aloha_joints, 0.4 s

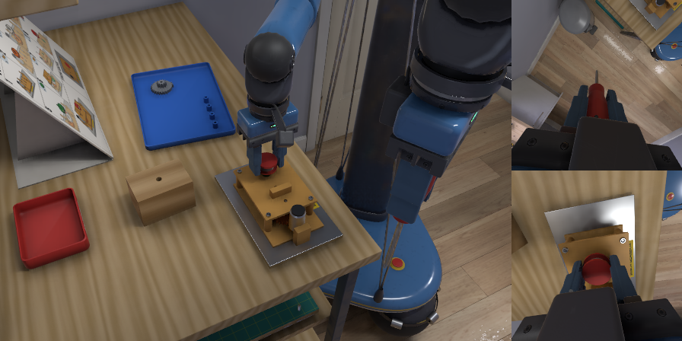R joints -5 -1 101 0 -99 139, 433 -181 87, 1 0 -100, -72 69 -1, 38. L joints -15 55 61 0 -112 -90, 695 51 362, 6 -2 -100, -96 26 -7, 27. Torso joints 841. Base. Camera 1045 14 723, -66 -23 -72, -33 94 0
[-0.262, 0.968, 1.058, -0.001, -1.958, -1.574, 0.28, -0.096, -0.013, 1.757, 0.000, -1.735, 2.427, 0.41, 0.841, 0.000, 0.000, 0.000]

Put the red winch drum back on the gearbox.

[-0.263, 0.969, 1.056, -0.002, -1.958, -1.573, 0.00, -0.090, -0.002, 1.744, -0.002, -1.741, 2.420, 0.00, 0.841, 0.000, 0.000, 0.000]
